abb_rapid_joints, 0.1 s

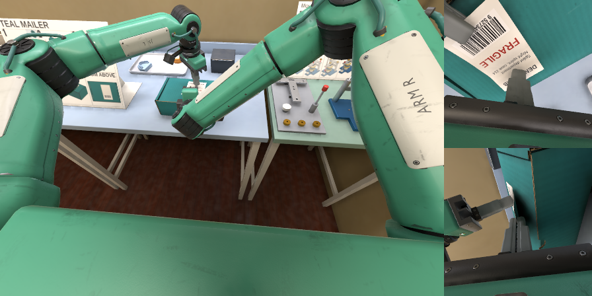R joints 113 -11 -126 101 -149 76 44, 621 157 94, 94 17 -30, -30 1 -95, 0. L joints 95 29 -91 78 -92 87 2, 715 161 88, 12 0 -99, 73 68 9, 0. Torso joints 557. Base. Camera 127 8 477, 57 5 -82, 8 -100 0
T_ROB_R: MoveAbsJ [113.0,-10.6,-126.2,101.1,-149.1,76.0,43.6], vmax, fine, tool0;
T_ROB_R: g_MoveTo 0.2;
T_ROB_L: MoveAbsJ [94.5,29.0,-91.3,78.2,-91.9,87.1,2.2], vmax, fine, tool0;
T_ROB_L: g_MoveTo 0.0;
Set_torso [557.1];
Set_base [0.0,0.0,0.0];

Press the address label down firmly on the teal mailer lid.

T_ROB_R: g_MoveTo 0.1;
T_ROB_L: MoveAbsJ [94.3,29.0,-91.4,78.2,-92.0,86.8,2.2], vmax, fine, tool0;
Set_base [0.0,-0.1,0.0];
